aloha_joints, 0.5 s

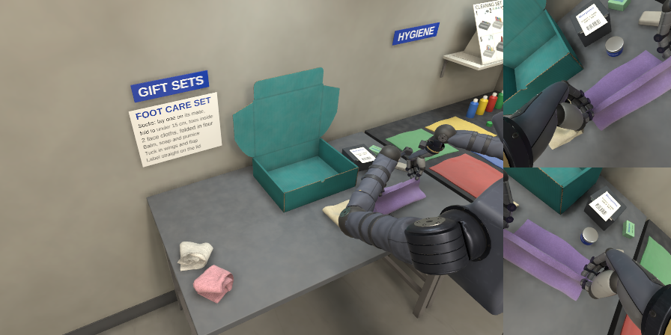R joints 55 54 -59 89 -112 71 -154, 563 -301 891, -31 8 -95, 95 12 -30, 2, tips 16 41 123, 22 59 124, 4 58 124, -12 56 121, -28 58 109. L joints 54 -2 -60 75 31 -91 62, 546 -97 891, -30 -12 -95, -95 -1 30, 0, tips 17 -43 122, 21 -57 125, 4 -56 124, -13 -52 122, -28 -54 109. Torso joints 721. Base. Camera -255 775 1809, 75 -31 -58, -41 -91 -3
[0.950, -0.029, -1.044, 1.316, 0.549, -1.584, 1.089, 0.00, 0.017, -0.043, 0.122, 0.021, -0.057, 0.125, 0.004, -0.056, 0.124, -0.013, -0.052, 0.122, -0.028, -0.054, 0.109, 0.955, 0.936, -1.032, 1.551, -1.960, 1.231, -2.688, 0.02, 0.016, 0.041, 0.123, 0.022, 0.059, 0.124, 0.004, 0.058, 0.124, -0.012, 0.056, 0.121, -0.028, 0.058, 0.109, 0.721, 0.000, 0.000, 0.000]

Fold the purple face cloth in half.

[1.051, -0.040, -1.161, 1.089, 0.724, -1.426, 1.062, 0.00, 0.018, -0.055, 0.117, 0.020, -0.048, 0.121, 0.004, -0.053, 0.123, -0.013, -0.052, 0.122, -0.028, -0.054, 0.109, 0.994, 0.805, -1.060, 1.323, -1.957, 1.244, -2.780, 0.00, 0.017, 0.054, 0.117, 0.021, 0.050, 0.121, 0.005, 0.056, 0.123, -0.012, 0.055, 0.121, -0.028, 0.058, 0.109, 0.722, 0.000, 0.000, 0.000]
